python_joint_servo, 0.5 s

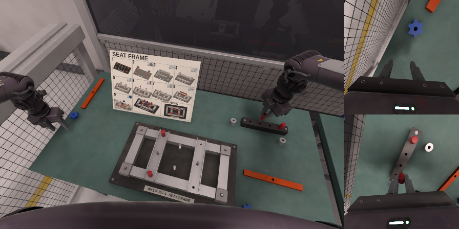R joints 90 44 -121 63 -62 14 4, 561 -391 96, 0 0 -100, -95 -31 0, 16. L joints 79 59 -115 56 -57 13 -75, 486 537 46, 1 0 -100, 22 -97 0, 47. Torso joints 884. Base. Head 3 56. Camera 129 4 713, 56 2 -83, 4 -100 0
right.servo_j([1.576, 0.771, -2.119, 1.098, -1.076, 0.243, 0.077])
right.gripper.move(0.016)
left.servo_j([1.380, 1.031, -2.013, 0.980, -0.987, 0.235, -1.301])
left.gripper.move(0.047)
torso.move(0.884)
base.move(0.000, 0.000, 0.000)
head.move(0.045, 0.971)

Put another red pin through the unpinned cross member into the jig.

right.servo_j([1.640, 0.812, -2.057, 1.498, -1.138, 0.082, 0.381])
right.gripper.move(0.000)
left.servo_j([1.381, 1.030, -2.013, 0.979, -0.988, 0.235, -1.301])
